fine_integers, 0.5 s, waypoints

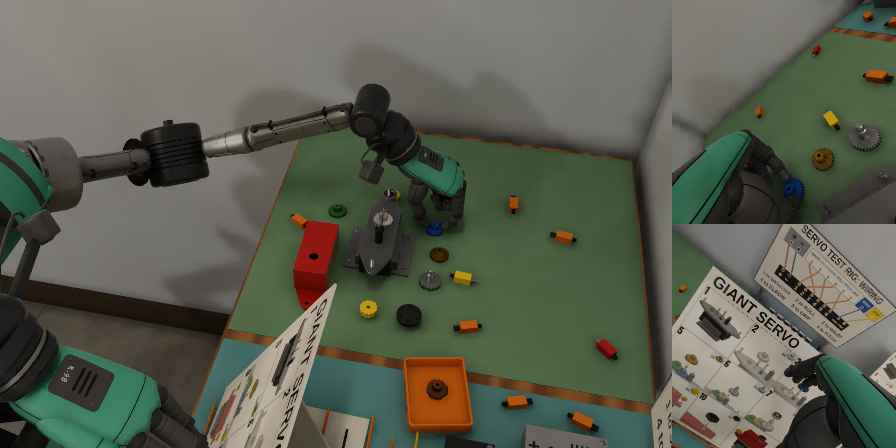R 486 -104 1053, 0 0 -100, 100 0 0, 96, tips 15 -12 123, 21 106 124, 4 106 125, -13 107 122, -28 104 102. L 697 448 818, 4 0 -100, -100 -1 -4, 7, tips 15 -31 124, 16 -63 125, 7 -43 74, -9 -40 66, -21 -39 59. Base. Camera 727 -357 1645, -16 67 -72, 98 22 -1
48591,-10398,105302,-22210,-22209,8,9600,1494,-1202,12307,2111,10563,12425,395,10632,12533,-1254,10667,12163,-2815,10435,10223,69686,44795,81776,-22130,21867,-483,747,1493,-3063,12401,1567,-6280,12497,666,-4341,7390,-944,-3985,6570,-2103,-3877,5924,0,0,0

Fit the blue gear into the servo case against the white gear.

48614,-10398,105288,-22212,-22211,5,9600,1492,-1200,12307,2112,10562,12425,393,10631,12533,-1256,10666,12164,-2816,10434,10224,69681,44747,81718,-22129,21873,-478,0,1472,-3640,12401,1546,-5772,12507,657,-4361,7408,-948,-3976,6569,-2080,-3880,5931,-1,-1,-3
